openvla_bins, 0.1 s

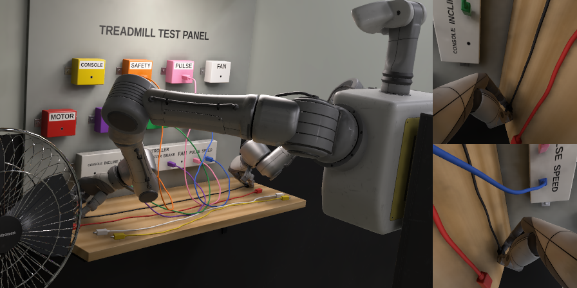R 111 137 2161, 39 62 68, -75 -22 63, 1, tips 17 39 135, 17 64 136, 6 47 80, -11 43 71. L -386 193 1665, -60 73 -31, 66 23 -72, 2, tips 16 -36 135, 17 -63 137, 7 -47 80, -11 -43 71. Base. Camera 588, 10 -97 -21

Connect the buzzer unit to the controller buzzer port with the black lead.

128 126 126 128 128 128 0 128 126 129 128 130 129 128 128 128 128 128 128 129 126 128 128 128 128 0 129 121 125 129 135 125 128 128 126 128 128 126 128 128 128
